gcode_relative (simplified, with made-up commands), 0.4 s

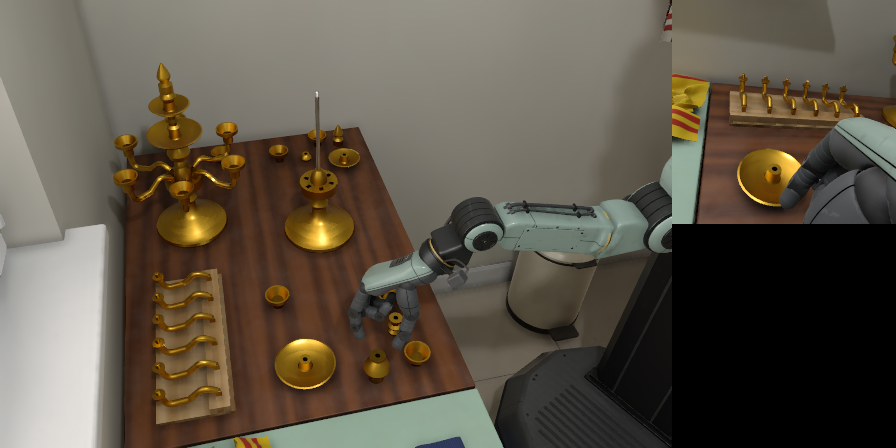R 643 -241 99, 31 21 -93, 59 -81 1, 30, tips 19 22 149, 20 90 150, 8 53 90, -13 49 79. Base. Camera 1131 273 1009, -45 -58 -68, -80 60 0

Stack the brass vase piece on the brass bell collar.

G91 G1 X10.0 Y10.0 Z-7.7 A-0.3 B-0.2 C-0.5 S30.1
